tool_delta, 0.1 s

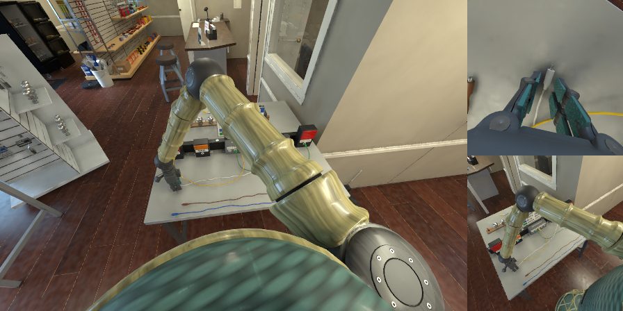R -341 824 511, 0 100 1, -29 -1 96, 28. Base. Camera 843, 0 74 68, 100 0 0

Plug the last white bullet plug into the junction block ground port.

R500500502500500500500 B500500500
